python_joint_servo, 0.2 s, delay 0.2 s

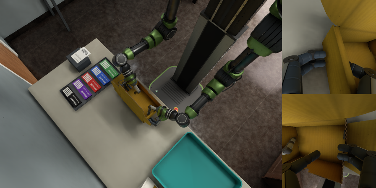R joints 6 -3 98 59 -92 82, 472 -123 866, 18 32 -93, 6 -95 -31, 39, tips 0 -29 130, 12 28 131, -12 26 130. L joints 1 -6 84 74 -72 40, 506 64 817, 57 -43 -69, -29 -90 32, 19, tips 0 21 127, 12 -15 129, -12 -15 129. Torso joints 695. Base. Camera 712 186 1943, -24 -23 -94, -72 69 2
right.servo_j([0.109, -0.058, 1.711, 1.031, -1.608, 1.423])
right.gripper.move(0.039)
right.move_thumb(0.000, -0.029, 0.130)
right.move_index(0.012, 0.028, 0.131)
right.move_middle(-0.012, 0.026, 0.130)
left.servo_j([0.011, -0.113, 1.463, 1.287, -1.260, 0.691])
left.gripper.move(0.019)
left.move_thumb(0.000, 0.021, 0.127)
left.move_index(0.012, -0.015, 0.129)
left.move_middle(-0.012, -0.015, 0.129)
torso.move(0.695)
base.move(0.000, 0.000, 0.000)

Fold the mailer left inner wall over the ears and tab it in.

right.servo_j([0.109, -0.056, 1.714, 1.031, -1.609, 1.425])
right.gripper.move(0.047)
right.move_index(0.012, 0.036, 0.135)
right.move_middle(-0.012, 0.035, 0.134)
left.servo_j([0.010, -0.112, 1.467, 1.285, -1.260, 0.696])
left.gripper.move(0.020)
left.move_thumb(0.000, 0.021, 0.128)
left.move_index(0.012, -0.016, 0.129)
left.move_middle(-0.012, -0.016, 0.129)
torso.move(0.693)
